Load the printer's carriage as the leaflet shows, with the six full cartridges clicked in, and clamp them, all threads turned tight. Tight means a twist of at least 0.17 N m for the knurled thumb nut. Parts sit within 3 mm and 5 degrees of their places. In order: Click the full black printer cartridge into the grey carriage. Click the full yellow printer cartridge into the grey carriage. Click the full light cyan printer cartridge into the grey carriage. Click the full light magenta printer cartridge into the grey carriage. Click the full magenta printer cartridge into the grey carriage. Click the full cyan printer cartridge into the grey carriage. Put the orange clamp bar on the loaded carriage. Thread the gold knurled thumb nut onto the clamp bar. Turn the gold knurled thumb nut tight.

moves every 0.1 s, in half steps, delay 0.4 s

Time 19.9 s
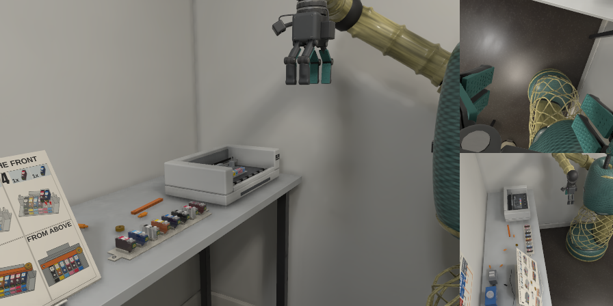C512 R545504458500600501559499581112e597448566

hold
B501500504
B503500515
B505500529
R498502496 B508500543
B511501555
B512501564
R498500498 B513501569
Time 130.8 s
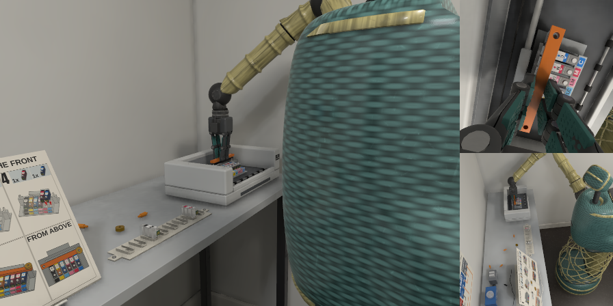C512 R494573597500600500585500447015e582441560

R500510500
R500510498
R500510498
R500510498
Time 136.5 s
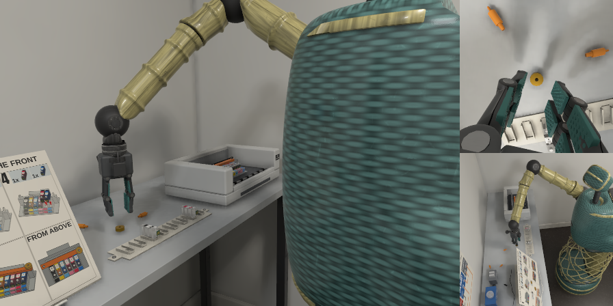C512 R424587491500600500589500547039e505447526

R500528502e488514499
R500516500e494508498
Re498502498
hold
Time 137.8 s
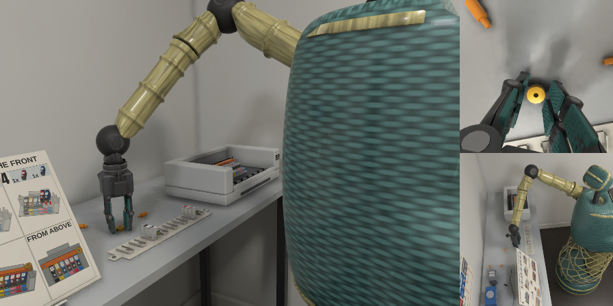C512 R424597492501600500589499547020e501453525

R502480502
R502456504
R507432510500496500500e537464512
R515420519500492500500e551458519
R526422538500488500500e566462536
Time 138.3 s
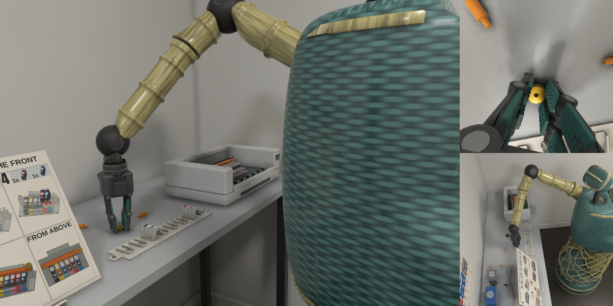C512 R424596492501600500589499547020e501453526

R540432558500484500500e575470547
R546446571500482500500e580480555
R551456577500480498500e580488555
R549464573500482498500e575494549
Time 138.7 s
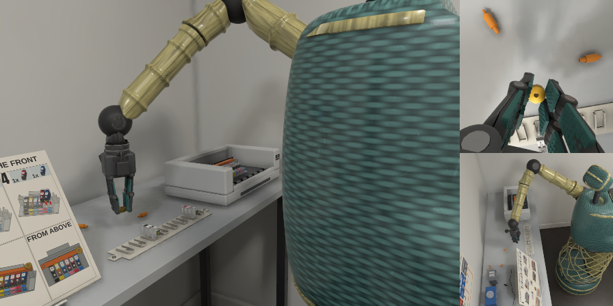C512 R427580497500600500586500551020e512444530

R544472565500484498500e569498544
R533478552500486500500e552500533
R522486537500490500500
R513494517502494498500
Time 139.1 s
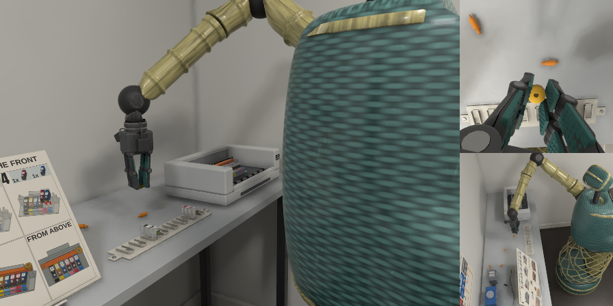C512 R438570512500600499578500563020e530441542

hold
hold
hold
hold
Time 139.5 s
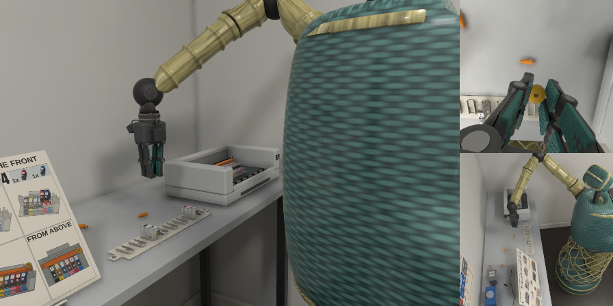C512 R443567521500600499573500569020e539441547

Re495488486
Re486466461
Re478452443
Re474450435
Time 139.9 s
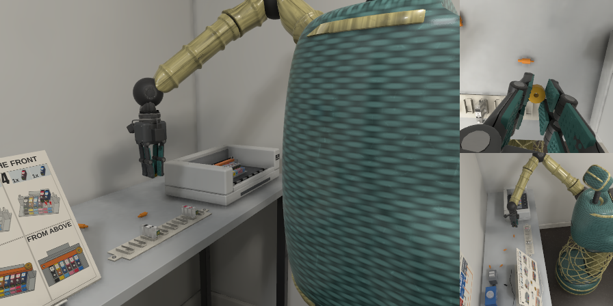C512 R443567521501600500572500569020e538441547

Re474454435
Re472460436
R500500500e472464434
Re472468434
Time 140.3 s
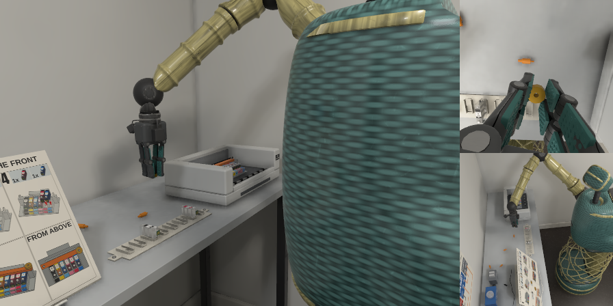C512 R443567520501600500572500569020e534432537

Re472472436
Re474474437
Re472478438
Re474482439
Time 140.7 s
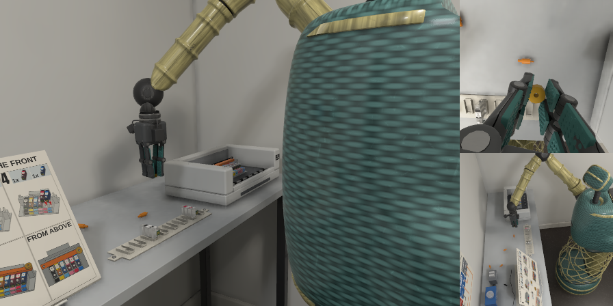C512 R443567521501600500573500569020e528424523

hold
R500500500
Re496498494
hold
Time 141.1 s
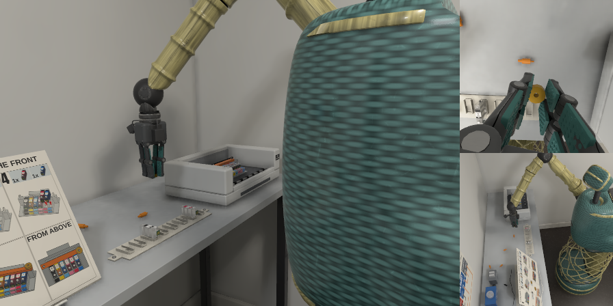C512 R443567521501600500573500569020e523420509

hold
R511494513500496500500e520502527
R522488535500492500500e544506557
R535484554498486500500e572514592
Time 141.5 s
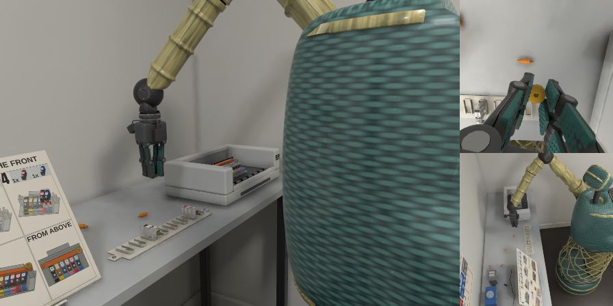C512 R443567521501600500572500569020e522419508

R546482567500480500500e589522611
R551478577500478500500e592518596
R553478583500478500500e582512569
R555480583500476500500e578510555
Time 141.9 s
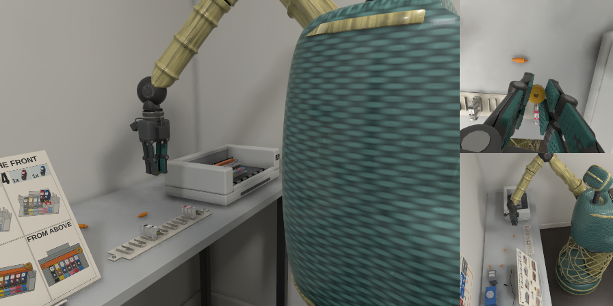C512 R448565527501600500568500573020e530420519

R555482583502476500500e575512549
R553482583502476500500e575514547
R555484585502476500500e575518544
R555486585502476500500e573520542
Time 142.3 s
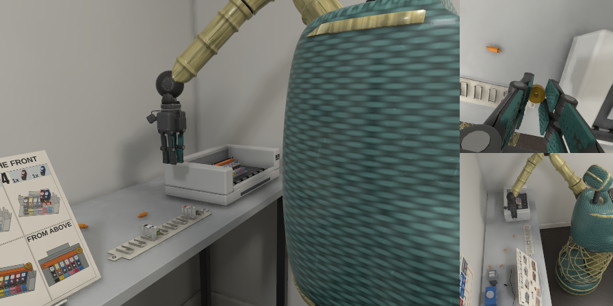C512 R459561545500600499554501584020e549424536

R555488581502478498500e568522538
R546490569500480498500e558520530
R538494558500484500500e556530535
R533494550502486500500e572556556
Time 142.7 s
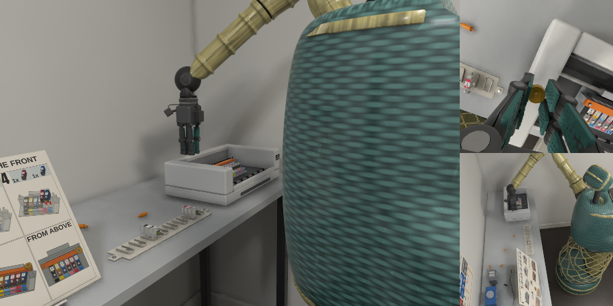C512 R471557563500600500538500592020e567428547

R531496546502486500500e584580569
R529498542500488500500e585596571
R524500539500490500500e583614571
R522498535500492500500e574624566
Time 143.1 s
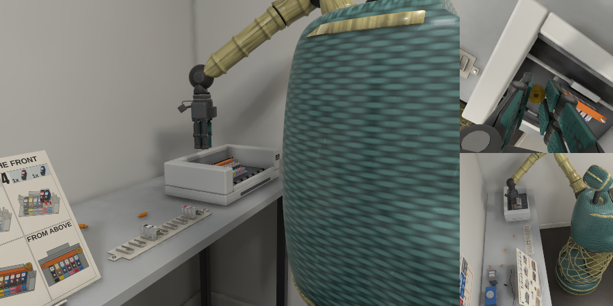C512 R480556576500600500526500597020e581436556

R520498527500494500500e559616552
R513500519500494500500e545608541
R511500515e536604534
R509498511e523570521
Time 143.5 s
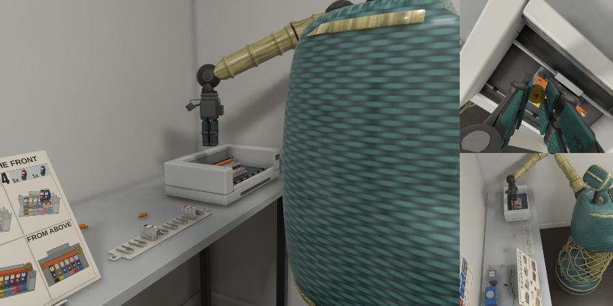C512 R486555585500600500518500598020e599460571

hold
hold
hold
hold
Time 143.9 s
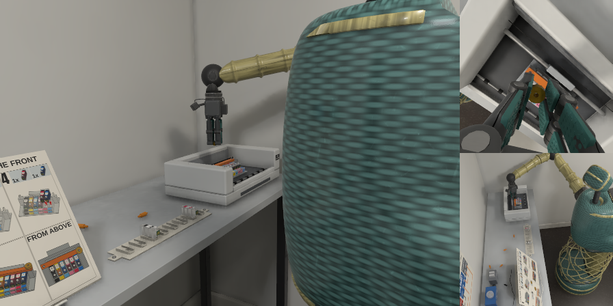C512 R489556590500600500515500599020e607479578

hold
R500500498
R498500496
hold
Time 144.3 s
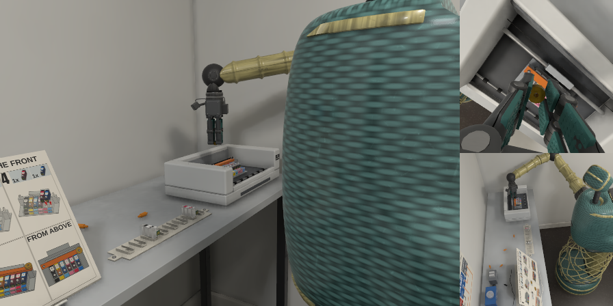C512 R489555589500600500515500599020e607480578

hold
hold
hold
hold
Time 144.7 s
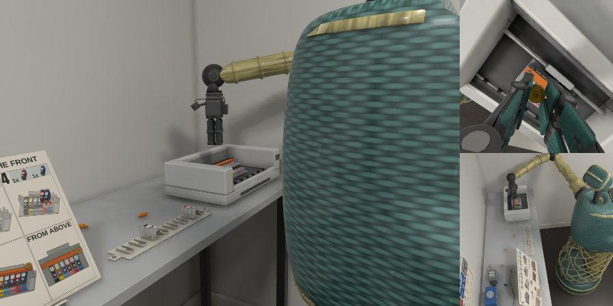C512 R489555589500600500515500599020e607480578

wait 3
B496500500
B483500500
R502496496 B468500500
B458500500
B454500500
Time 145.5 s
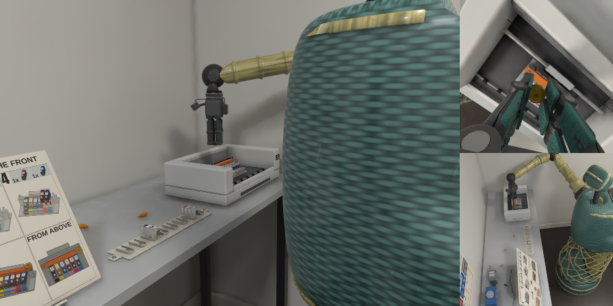C512 R489556589501600499515500599020e607480578

B458500501
B469500501
B485500500
hold
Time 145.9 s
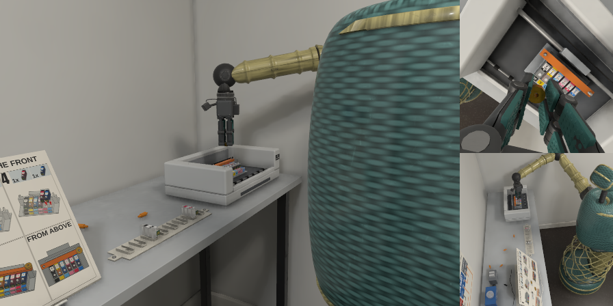C512 R503555579500600500515500599020e621480568

hold
hold
hold
hold
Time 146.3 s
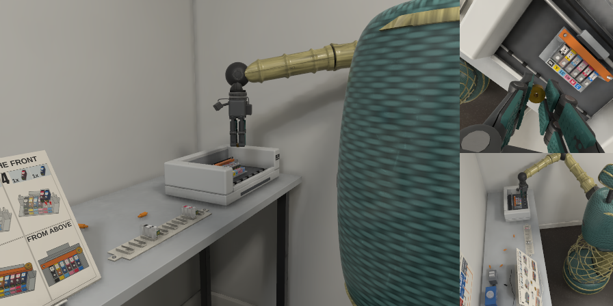C512 R509555575500600500515500599020e627480564

hold
hold
hold
hold
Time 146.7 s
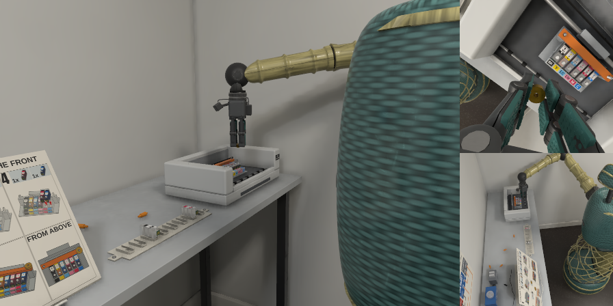C512 R509555575500600500515500599020e628480564

R497498512500504500500
R496498530500510500500
R495498548500518500500
R492496561500524500500
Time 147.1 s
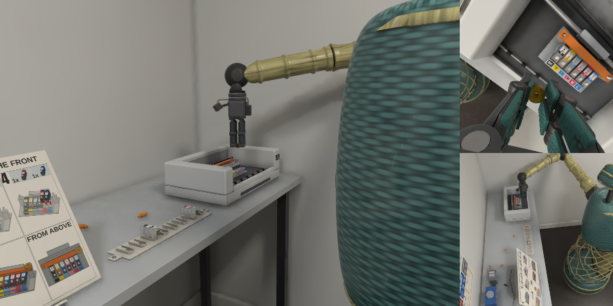C512 R509555575500600500515500599020e627480564

R490496567502528500500
R490498571502532500500
R493502573502534500500
R492506573502534502500
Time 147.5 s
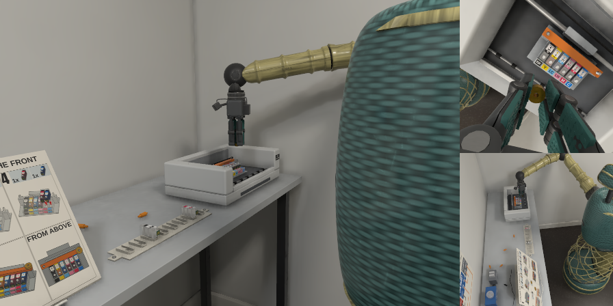C512 R508555585500600499527501596020e625480564

R490514573502534502500
R492522571502534500500
R493538555502528500500
R494550534502520500500
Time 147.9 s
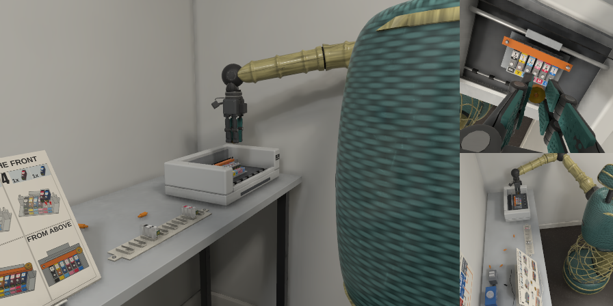C512 R506556600500600499550501587020e619479565

R499550516
R500538504
R500520498
hold
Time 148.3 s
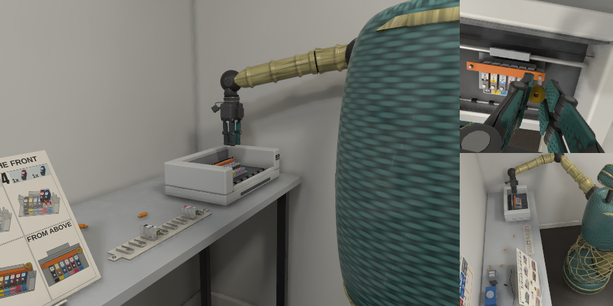C512 R505564613500600499567500575020e613482566

hold
hold
hold
hold
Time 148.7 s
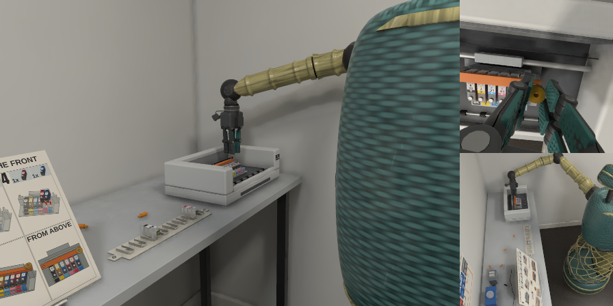C512 R505569613500600500567500574020e612484566

R500496498
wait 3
R500502498
R498506498
R498508498
R498510498
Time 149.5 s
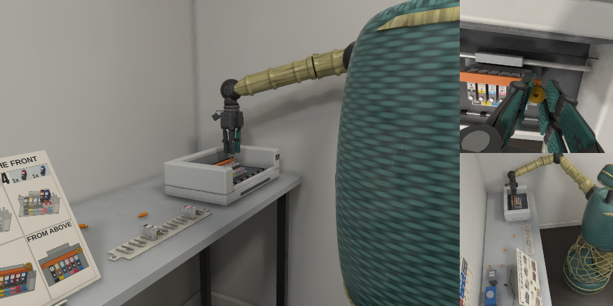C512 R505569613500600500567500574020e612484566

R498510498500502502500
R498510498
R500510498
R500510498
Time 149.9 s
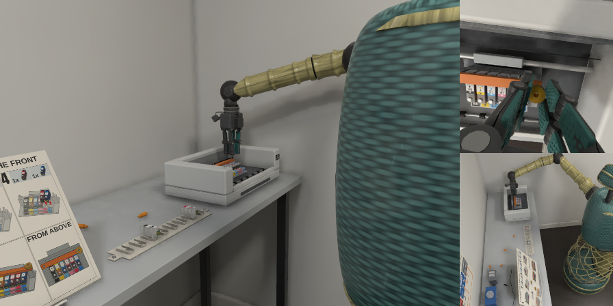C512 R505571613500600500567500574020e612485566

R500508498
hold
hold
R500500500
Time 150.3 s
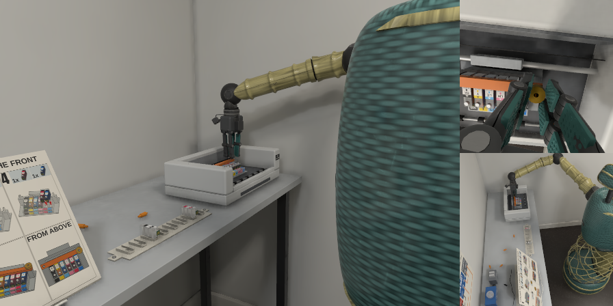C512 R504573613499600500568501573020e612486567

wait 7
R500502498500524500500
R500504498500550498500
R500506498500576498500
R500506498500594500500
R500506498498602500500
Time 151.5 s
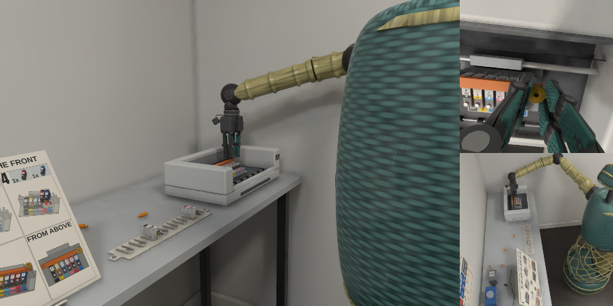C512 R504573613499600500569501572020e612485567

R500506498498602500500
R500504498498602500500
R500504498498604500500
R500504498498606500500
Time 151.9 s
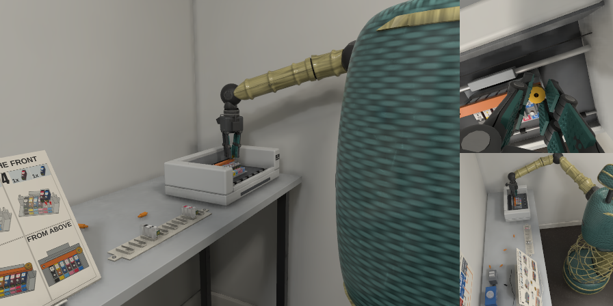C512 R504573613499600501598500521020e610483566

R500504498498606500500
R500504498498606500500
R500504498498608500500
R500504498498610498500e481474491
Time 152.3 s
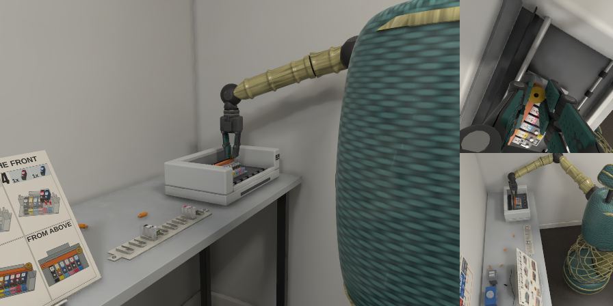C512 R505573613500600500585501447020e609480565

R500504498498608498500
R500504498500608498500
R500504498500608500500
R500504498498608500500
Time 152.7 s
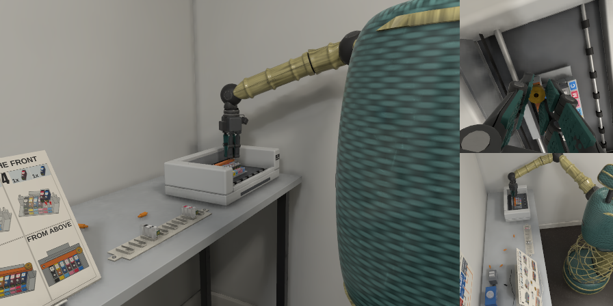C512 R505573613500600500522500402020e606475564

R500504498498608500500
R500504498498608500500e475470486
R500504498498608500500
R500504498498608498500
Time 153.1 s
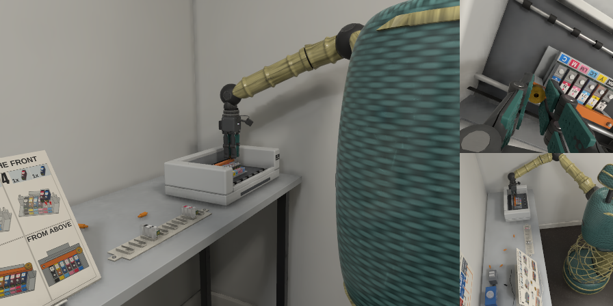C512 R505573613500600500445500417020e603470562

R500504498498608498500
R500504498498606500500
R500504498500608500500
R500504498500608498500e456466477
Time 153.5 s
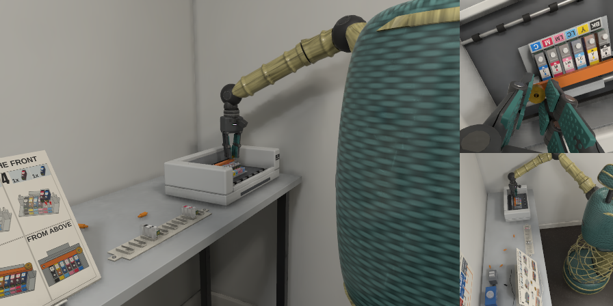C512 R505573613500600500402500482020e598463558

R498504498498608498500
R498504498498608498500
R500504498498606500500
R500504498500594500500e471482484
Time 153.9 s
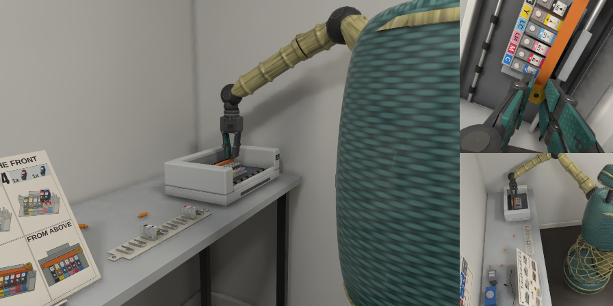C512 R505573613499600500419499558020e592457554

R500504498500574498500e481492491
R500504498498544498500
R500504498500518500500
hold
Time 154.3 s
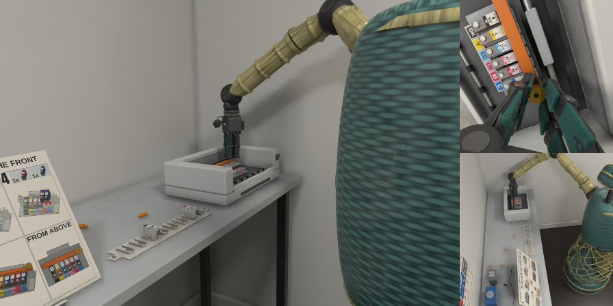C512 R505573613499600500484500599020e585451550

hold
R500500500
hold
hold
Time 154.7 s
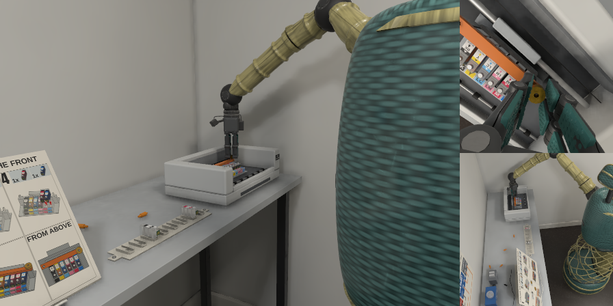C512 R505573613499600500511500599020e583450549

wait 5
R500500500500500500512
hold
hold
hold
hold
